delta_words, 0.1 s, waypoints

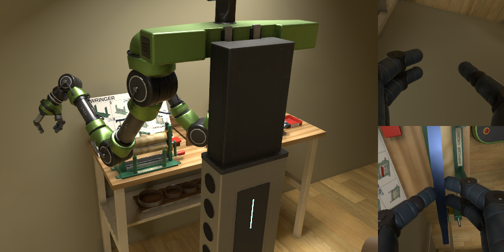R -187 557 1447, -6 100 -2, 41 0 -91, 7, tips 0 -13 145, 12 11 146, -12 11 146. L -596 610 1347, -28 94 19, -80 -11 -59, 41, tips 0 29 146, 12 -29 147, -12 -29 147. Base. Camera 840, 0 40 92, 100 -1 0

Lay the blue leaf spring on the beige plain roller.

R left 10 down 36 near 12 ccw 3 close 7t500510496i500492497m500492497 L right 0 tipaway 0 open 1i500500500m500500500 B500501500
